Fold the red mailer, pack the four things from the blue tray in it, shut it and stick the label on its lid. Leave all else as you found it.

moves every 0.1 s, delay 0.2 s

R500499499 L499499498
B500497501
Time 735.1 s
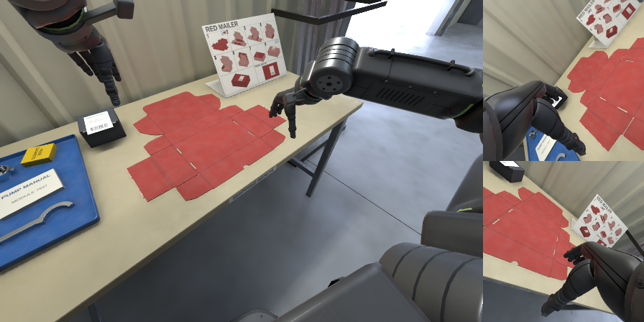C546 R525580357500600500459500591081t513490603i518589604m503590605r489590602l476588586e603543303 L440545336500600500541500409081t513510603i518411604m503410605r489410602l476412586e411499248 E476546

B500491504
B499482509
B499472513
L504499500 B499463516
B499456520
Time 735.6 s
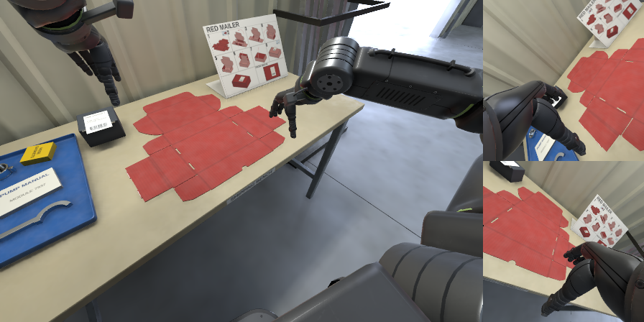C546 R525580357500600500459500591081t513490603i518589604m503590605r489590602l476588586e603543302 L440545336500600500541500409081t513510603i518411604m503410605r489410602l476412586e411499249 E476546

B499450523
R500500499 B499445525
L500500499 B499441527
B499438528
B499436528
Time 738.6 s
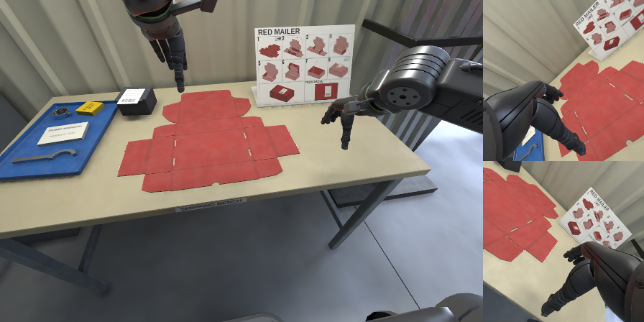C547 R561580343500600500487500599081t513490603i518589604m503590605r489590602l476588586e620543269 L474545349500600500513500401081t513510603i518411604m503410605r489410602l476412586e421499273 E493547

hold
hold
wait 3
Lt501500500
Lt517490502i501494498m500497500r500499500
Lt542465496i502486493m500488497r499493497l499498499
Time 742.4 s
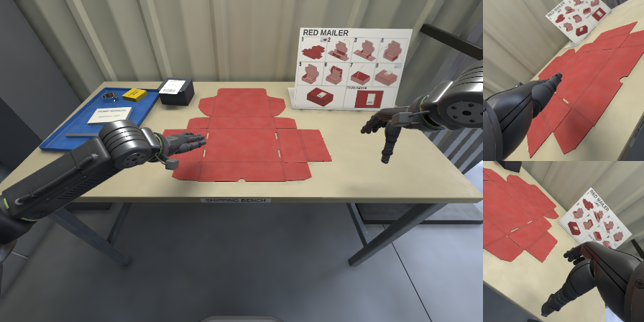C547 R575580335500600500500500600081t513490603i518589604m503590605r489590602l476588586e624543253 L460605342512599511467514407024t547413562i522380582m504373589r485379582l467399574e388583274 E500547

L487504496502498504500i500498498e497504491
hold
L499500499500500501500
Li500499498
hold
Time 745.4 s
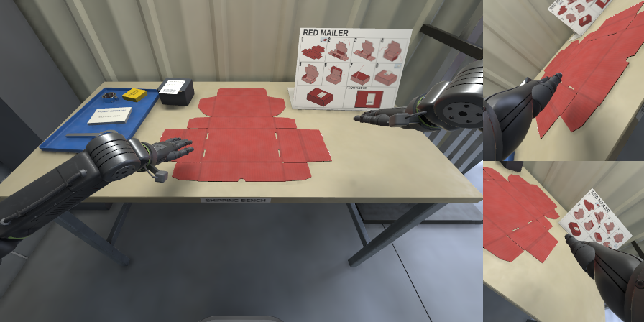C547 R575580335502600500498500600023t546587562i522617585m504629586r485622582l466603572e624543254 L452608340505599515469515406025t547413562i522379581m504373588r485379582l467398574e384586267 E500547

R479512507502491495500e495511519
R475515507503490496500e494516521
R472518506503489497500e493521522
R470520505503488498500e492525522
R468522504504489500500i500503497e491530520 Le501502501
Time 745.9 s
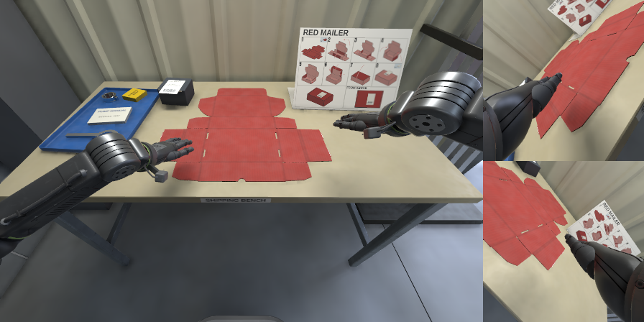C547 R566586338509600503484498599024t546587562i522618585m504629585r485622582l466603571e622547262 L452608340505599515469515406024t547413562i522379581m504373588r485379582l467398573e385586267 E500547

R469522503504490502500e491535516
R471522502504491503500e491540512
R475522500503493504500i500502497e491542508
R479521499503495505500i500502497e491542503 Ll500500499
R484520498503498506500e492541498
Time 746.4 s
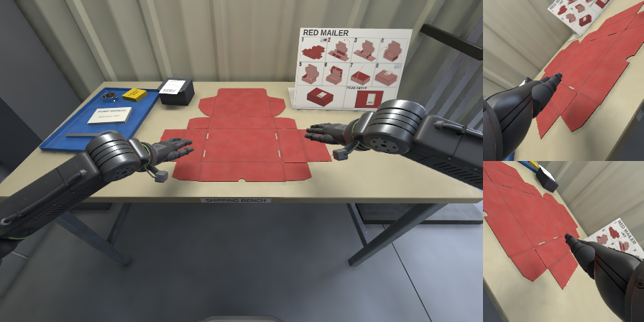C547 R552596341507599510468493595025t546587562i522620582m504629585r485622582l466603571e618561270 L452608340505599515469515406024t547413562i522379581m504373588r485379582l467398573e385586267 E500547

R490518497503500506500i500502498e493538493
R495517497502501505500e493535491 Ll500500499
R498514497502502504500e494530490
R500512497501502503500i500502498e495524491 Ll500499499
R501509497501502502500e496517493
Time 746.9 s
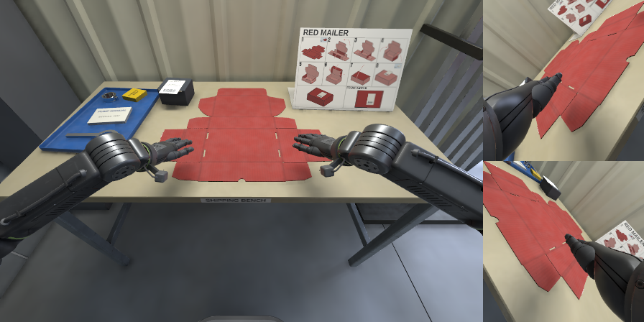C547 R546604340498599514467486594025t546587562i522621581m504629585r485622582l466603571e615579269 L452607340505599515469515406024t547413562i522379581m504373588r485379582l467400575e385586267 E500547

Re498510495 Ll499497496
R501502499
hold
hold
Ll500498497
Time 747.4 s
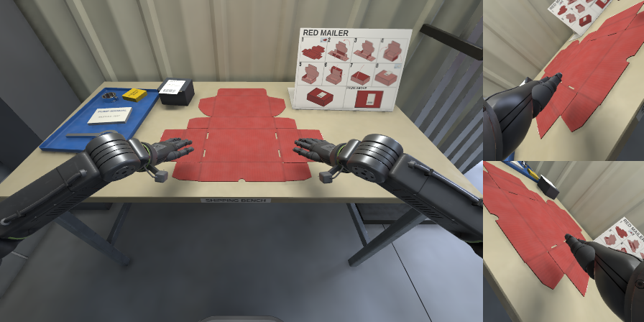C547 R546608340496599515470485594026t546587562i522622580m504629585r485622582l466603571e613586266 L452608340505599515469516406024t547413562i522379581m504373588r485379582l467399574e385586267 E500547

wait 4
R500499498
R500499498500500501500
hold
hold
hold
R504502518498502501500 L495503518499498499500
R508506538497504502500 L489506537497496498500
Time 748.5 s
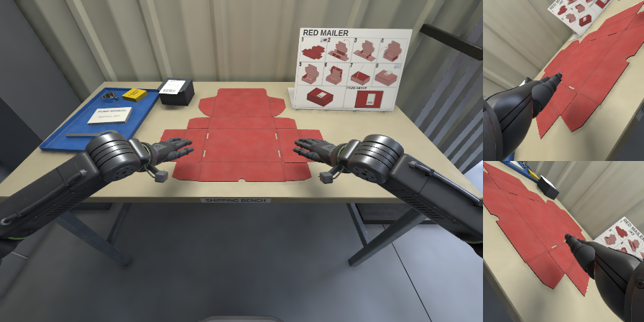C547 R546608340495599515470484594026t546587562i522622580m504629585r485622582l466603571e614586265 L452608340505599515469515406024t547413562i522379581m504373588r485379582l467398574e385586267 E500547

R511508552496506503500 L485508551496494497500
R512509554496507503500 L484509554495493496500
R512507554496507503500 L485507553496493496500l500501500
R512507553496507503500 L485507552496493497500
R512507554497506503500 L484507553497493497500
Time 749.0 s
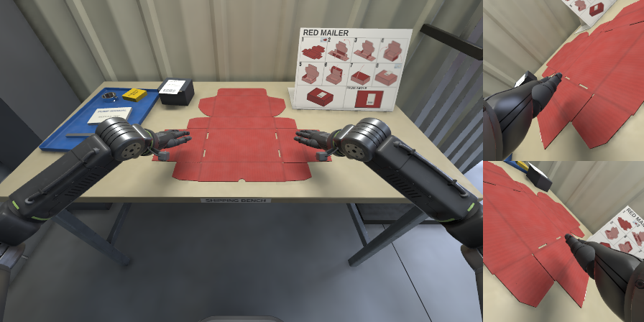C547 R550611355493599509476489597026t546587562i522622580m504629585r485622582l466603571e607588273 L448611355507599510476511404025t547413562i522379581m504373588r485379582l467398573e390588273 E500547

R511509552497506503500 L485509551497494497500l499497496
R507517540 L490517540498495498500
R504525524 L495525525
R502526510 L498525511
R501521501 L499521502
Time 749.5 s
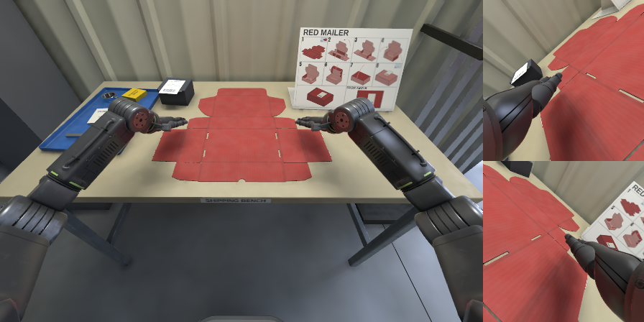C547 R554615378488599503485495599026t546587562i522622580m504629585r485622582l466603571e594588287 L441615378512599503485505401025t547413562i522379581m504373588r485379582l467399575e402587286 E500547

R500516498501501500500 L499517498
R500514497 L499514497
R500509497 L500509497
Lm499500499
L500503499m499503503
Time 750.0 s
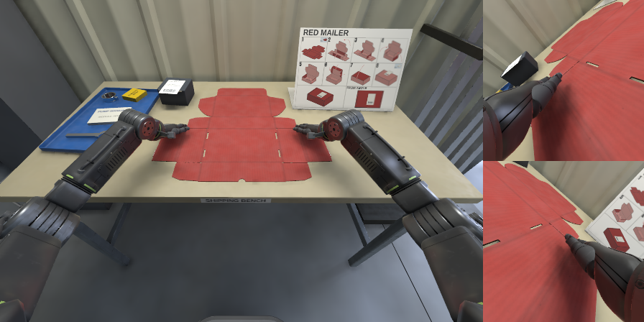C547 R555625381488599504486494599026t546587562i522622580m504629585r485622582l466603571e592591287 L441625381512599504486506401025t547413562i522379581m504371586r485379582l467399574e405591286 E500547

Rm500498503 Lm499501500
Rr500499502 L500502499m499504504
Rm499497504 L501502498m499501500
R496501495m499498503r500498502 L504503494m499504503
R493502489r500497503 L507503488m499501499
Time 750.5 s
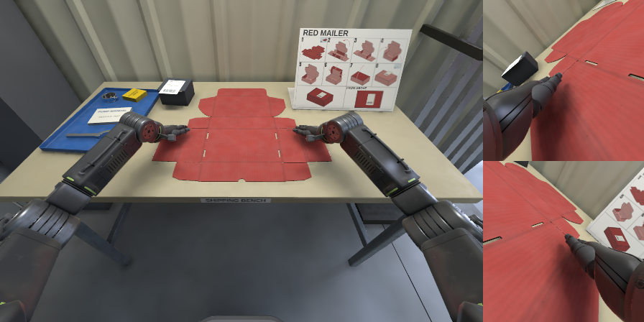C547 R555626381488599505487493599027t546587562i522622580m504631584r485623581l466603571e592592287 L441626381512599506487507401025t547413562i522379581m504371586r485378581l467398574e405591286 E500547

R494501481497499499500 L506502480497502501500m500504503
R498499473496497499500m500497504r500498503 L502500472496503501500m500502499l501500500e485499489
R502498465495496499500r500497503e520498484 L498499464494504501500m501504502
R504498458494495499500m501496504r500498503e524496480 L496498457493505501500m501502500r501501502
R505497454493494499500m501496504r501497503e525494478 L496497453493506501500m501501499l499500500
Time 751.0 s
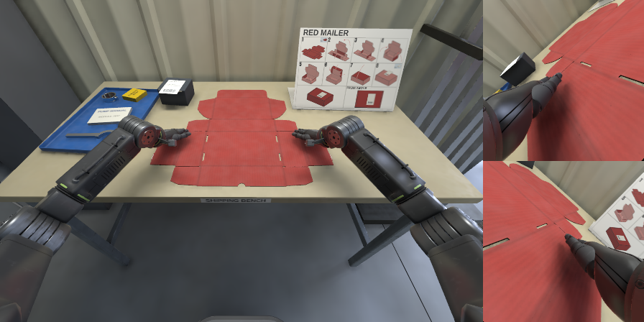C547 R553626374489599503485495599027t546587562i522622580m503631583r485623580l466603571e595593283 L442626374511599504485506401026t547413562i522379581m503370584r485377580l467399574e401592283 E500547

R506498452493493499500e525493476 L496497452493506501500m500501500r501502503l499498497
R505498452494493499500m500495505r500499501 L496498452494506501500r501501501
R505499452495494499500m500495505r500498502 L495498452495506501500m500501502r501502502
R505499453495494499500 L495499452496506501500
R505500454496494499500m500495505 L495499454496506501500m500502503r500502503
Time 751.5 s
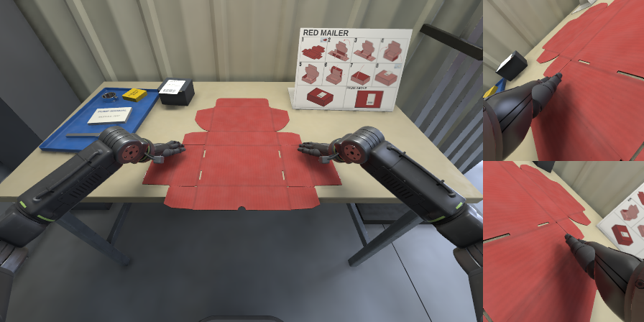C547 R556624354491600496476501597026t546587562i522622580m504630584r485622581l466603571e607590272 L441624353509600496476498403026t547413562i522379581m504371582r485377580l467399574e390590272 E500547

R504500459496495500500 L496500460497505500500m500502503r500503503
R503501467497496500500m500495505 L497500467497504500500
R502502479497497500500m500495505 L498500479m500502504r500503503
hold
Rm500494507
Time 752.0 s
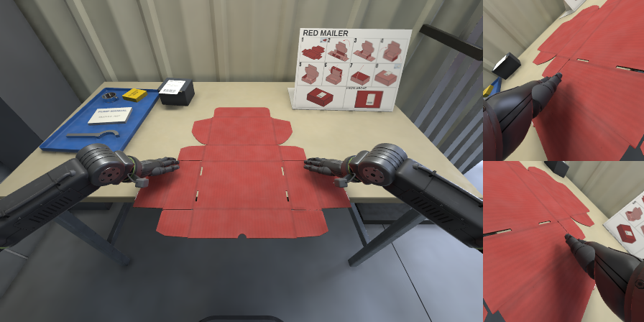C547 R558624336492600494469504595026t546587562i522622580m504629584r485621582l466603571e616585260 L439624336508599493469496405026t547413562i522379581m504370583r486378581l467399574e380584260 E500547

Lr499503503
Rm500493508 Lm500503504
R500500498m500494507 L500500498499501500500
R499490500500499502500 L502492497500502500500m500504505r500503503
R498479502502499505500r501499502 L504484495501503499500m501505506r500503503
R498470505501501513500r500501500 L508479490502507499500r500500501
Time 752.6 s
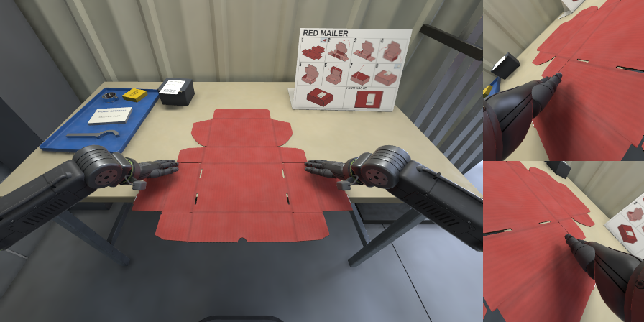C547 R558623335492599493468504595026t546587562i522622580m503629585r485621582l466603571e617584259 L439623334508599493468496405026t547413562i522379581m503370584r485379582l467399574e379583258 E500547

R498466508497504521500m500503497r500501499 L511480485502511500500m500499499r500498498
R498465512493507528500m500505495 L514485480502516501500r500498498
R498465514491509532500 L516489477501519502500m500497497l500498498
R499465515490510535500r500499500 L518492476501522502500r500499499
R499466515489510535500 L519492475501522503500
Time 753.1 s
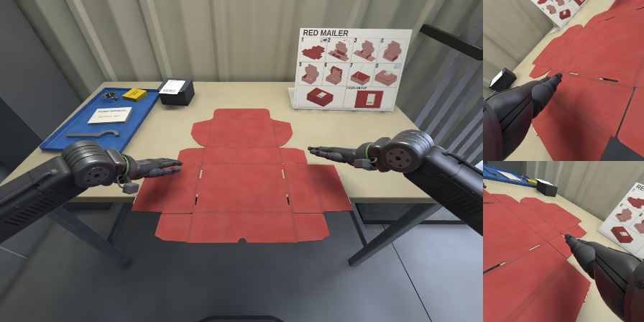C547 R556609339464593490472499596025t546587562i522622580m504628587r485620584l466603571e619581258 L443616329507600495453498412025t547413562i522379581m504372587r485379583l467398574e377580257 E500547

R500469516486509533500r500499500 L519492476501522503500m500500499l499498498
R501474516483509532500r500504495 L520492477501522502500m500499499
R503478516480508531500 L521498479500522502500m499500500
R505480517478508530500 L523504480500522502500m500501500l500499498
R506481518478508529500 L524508481501521502500m500501500
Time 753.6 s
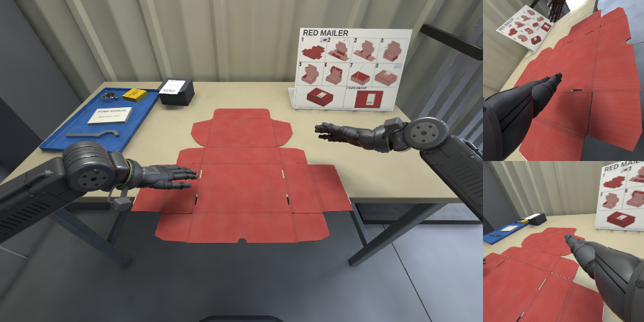C547 R554594346421558482485510598026t546587562i522622580m504629586r486618587l466603571e616584261 L452612318500600496426497433026t547413562i522379581m504370585r485378582l466396571e377579257 E500547

R507482519478508528500 L525509482501520501500m501500500
R509483519478508528500 L526510482501520501500m500499500l500499499
R510485520478507528500 L526510483501519501500
R511490522476508527500 L519510487501514501500
R511496523474508526500 L511511492l499499498
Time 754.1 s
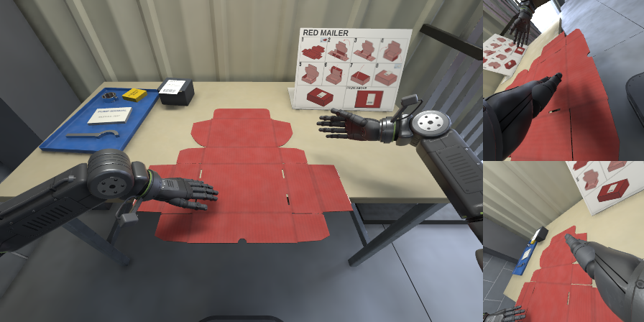C547 R557585355402510480486539591026t546587562i522622580m504629586r486619585l466603571e611589267 L463616310496600497408495461026t547413562i522379581m504370585r485378582l467397572e381584262 E500547

R512500524472507524500 L505511495
R513503524472507524500 L503511496
R513507525472507523500r500499500e488500516 L501511498l500499499
R512512526471507523500r499502497 L500511500500500501500
R510520527471506522500 L500511500
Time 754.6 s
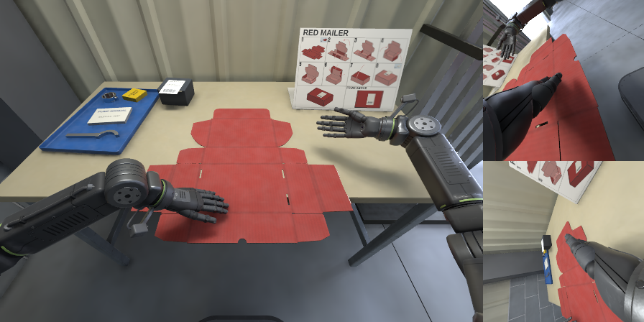C547 R563582366406465497473566570026t546587562i522622580m504629586r486619585l466603571e604591275 L468621307495600498405495469026t547413562i522379581m504371586r485378582l466397572e385588264 E500547

R506528526471506520500 L500511500499500502500m500503503l500499498
R497534521475505516500 L500509500m499503503
R487535516480505512500r500503496 Lm499503503
R475524516488503507500 Ll500499499
R466511517494501503500 Lr500502502
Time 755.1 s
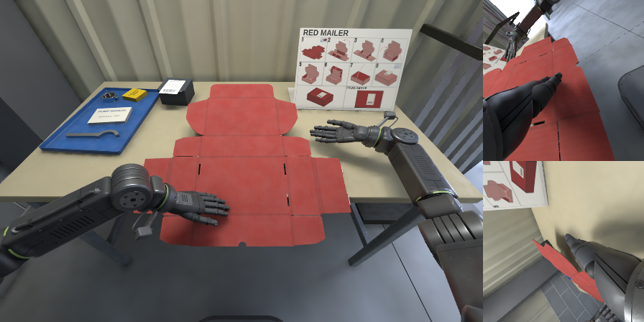C547 R566593379422443526455579541026t546587562i522622580m504629586r485619586l466603571e596592283 L468625307495600498405494469026t547413562i522379581m504370585r485377580l466397572e385590264 E500547

R460502520
R459500520499500500500 Ll500499499
R459499521499500500500 Lm499502502r499503503
R461499519 L500501499
R473499512499500500500 L499495499499499501500m499502503
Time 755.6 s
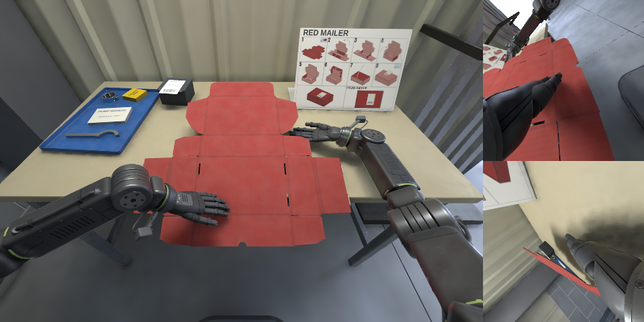C547 R550597388425441531452580535026t546587562i522622580m504629586r486619585l466603571e586594289 L468625307495600499405495469026t547413562i522379581m504370584r486377580l466395570e385590264 E500547

L500488498500498500500m499503503r499502503
L505480499501493498500m499502503
R500499499 L512478501502486496500
Rr500503496 L520486506503479494500m500499499r501500500
L526498511505474493500r501499499
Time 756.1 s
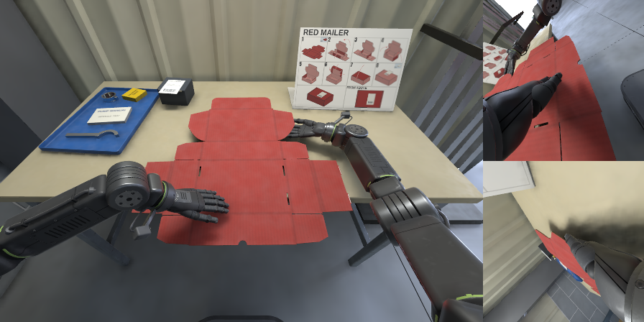C547 R541598392425442532452580534026t546587562i522622580m504629586r485619585l466603571e578592294 L469620307497600499407497464025t547413562i522379581m503372587r485379583l466395570e385589264 E500547

Rr500503496 L530505514506472492500
Rr499503495 L532508516507472492500
Rr499503495 L530512515506474493500
Rr499502495 L526516512505478494500
Rr500500499 L517519507504485496500
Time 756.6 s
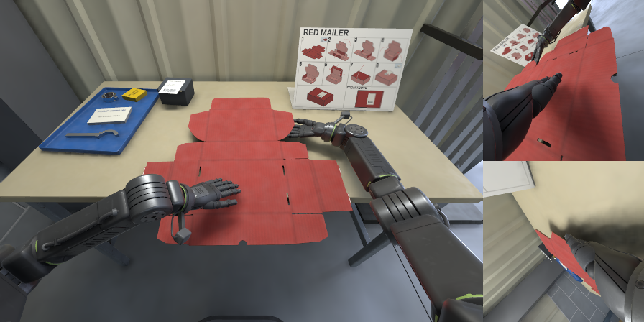C547 R541598392425442532452581534026t546587562i522622580m504629586r485621584l466603571e578592294 L481620313507600507429510430025t547413562i522379581m503372586r485378582l467395570e393599267 E500547

Rr500500499 L509519502503491498500
Ri500499500r500500501 L502517498
Ri500500499 L498516496
L498512497r500501501
Ri500501498 L498509497i500501502m501503504
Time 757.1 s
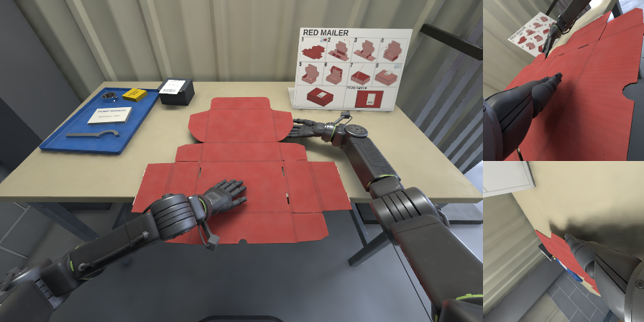C547 R541598392425442532452580534025t546587562i522621582m504629586r485622581l466604571e578592295 L487628316510598514444517419027t547413562i523379580m503368582r485376580l467395570e402609265 E500547

Li500502503m501506507
Rl500499502 Li500503504m501507509
Li500505505m501508510r500504505
R498497499501499500500 Li500505506m501509511r500505506
R488487498509496499500l501497503 Li500506506r500505506
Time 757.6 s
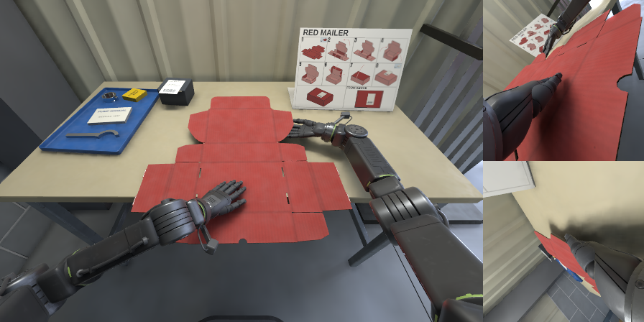C547 R541598392425442532452580534024t546587562i522619583m504629586r485622582l466604570e578592295 L487629316511598516444519419029t547413562i523377578m503366579r485375577l467395570e401610262 E500547

R478476495518493499500l501498502 Li500506506m501509511r500506507
R477468487525490498500l501498502 Li500504503
R481467479528488496500l500499501 Li500506506m502509510r500506507
R486469471530487495500t501500500e506498499 Li501503502m502509511
R487473466531487494500t501500500l499499502 Li501506505m502510511r500507508
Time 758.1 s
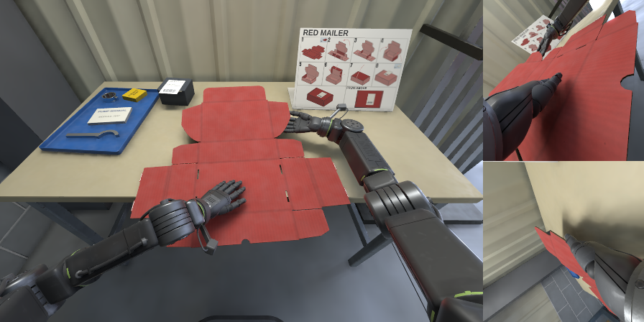C547 R535590389422439510450572547024t547587562i522619583m504629586r485622582l468603571e575590297 L487628316512598517445521419027t547413562i522379581m503368581r485376579l467395570e401610262 E500547

R486477461531487493500t499500501l498498502 Li501506505r501508508
R485481458530487492500i501500500 Li501503501m503511512r501508509
R486484457530487492500t498500501l498497503 Li501501499m503511512
R486487457530487492500t498501500l497498502e517501490 Li501501499m503512512r501508508
R486493456530486492500i500500499e520496491 Li501501499m503514513
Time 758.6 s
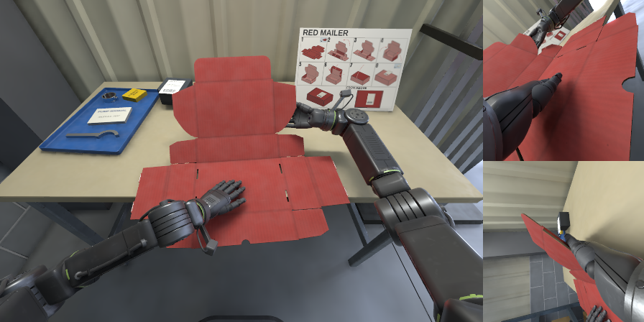C547 R529579371417454468446550567024t547587563i522619584m504629586r485622582l468603572e580591294 L487628316512598518445522419027t547413562i522380581m503369582r485377580l467395570e401610262 E500547

R487500456529486492500e521494491 Li501499497m503514514r501508509
R488504456529486491500e520493492 Li500498497r500507508
R489507458529486490500t501500500i500503496l500500499e518493492 L499507499i500499500m502513512r500507507
R490511462528486489500i500504495e517489494 Li499498500
R491516467528487487500l501501498e517486496 Li499501504m502513513r500508507
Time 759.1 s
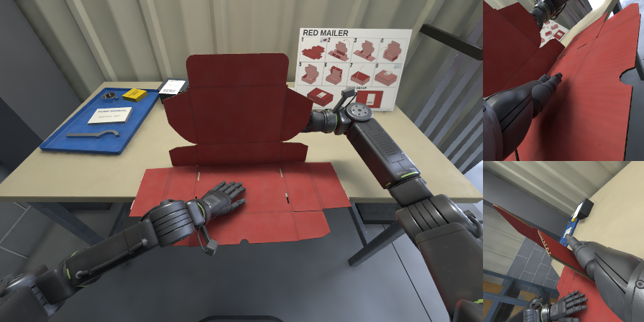C547 R524579351423489437436524573022t546588562i522616586m504629586r485622582l465601574e589591290 L487629316512598517444521419026t547413562i524379578m504370584r486379583l467395570e401610262 E500547

R493521472527488485500t498500500l501501497e516483498 Li499501502m502513513r500506506
R494525476527489484500t500499500l501502496e516481498 Li500502503r499506506
R495526478527489483500t500500501e514483497 Li500501501m502514513
R496527480527489483500t499500500e511488497 Lm502513512r499506506
R497527487527489483500t501500500
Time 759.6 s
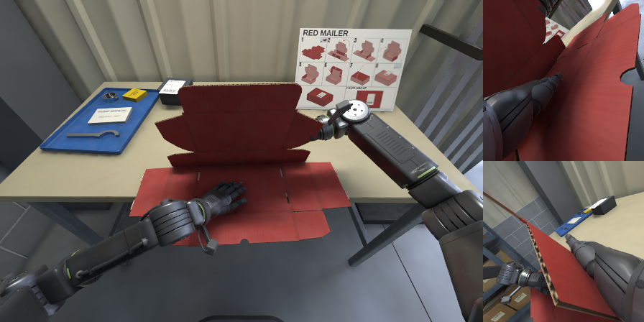C547 R521589337440535428426508566024t546587562i522618585m504629586r485622582l467601575e597584287 L487628316512598517444521420026t547413562i523379581m504370585r486379583l467395570e401610262 E500547

R497527494527488483500t499500500e502489503 Lm501514513r499505505
R498527499527488483500t501500500e501485506
R498526500526488483500t501500500
R498524499525489483500 Lm501515513
R497521497522490483500 Li500501501
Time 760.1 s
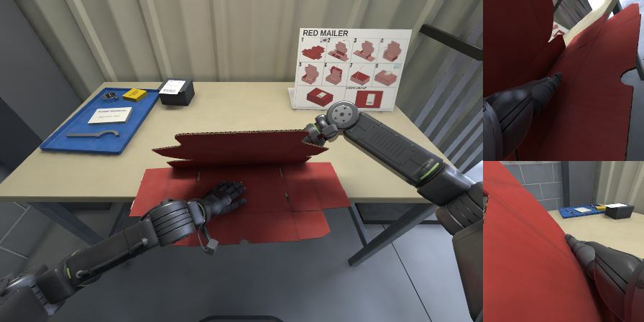C547 R521603333467576444416504554024t546587563i522619584m504629586r485622582l467601574e600579288 L487628316512598517444521420026t547413562i523379581m504370585r486379583l467395570e401610262 E500547

R496518495518492484500i500501498 Lr499504505
R495516493514493486500t499500500i500501498 Lr499504504
R495515492508496490500t499500500i500497502 Lm502515514
R496516492i502499500m500501499 Lr499506505
R497514493i503496503m501500499 Lr499504504
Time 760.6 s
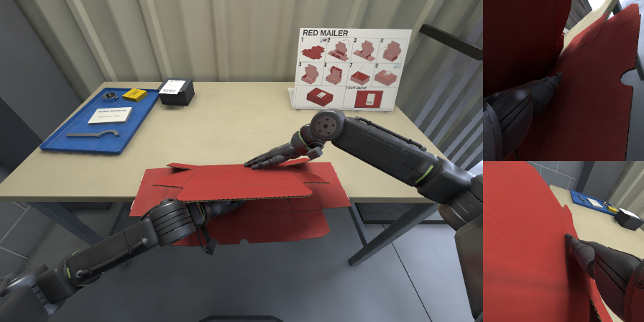C547 R520612333493594468411509545026t547588562i521623579m503630585r485622582l467602574e600575289 L487628316512598517444521420025t547413562i523379581m504371585r485379583l467395570e401610263 E500547

Rt499500501i503496503
Rt501499502i504495504m501498502
Rt500499503m502497503 Lr500503503
Ri505494505m502496504 Lm502516514
Ri505493507l499502497
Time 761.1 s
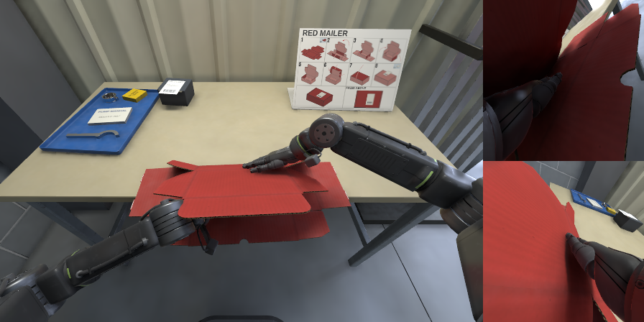C547 R519614332492595470411507546027t547589560i520625575m503632582r485622582l467602574e600576288 L487628316512598517445521419026t547413562i522379581m503371585r485379583l467395570e401610263 E500547

Rt500498503i505494507m502496505 Li500501501
R499506497t500498504i505494508m502495505
R501499504498498497500i505493508m502495505
R504491512497499500500t499498504i505493509m501494505 Lm502516515
R507489521497502504500t499498504i504493508 Li500501502
R510489527497505509500i501495506m499498500
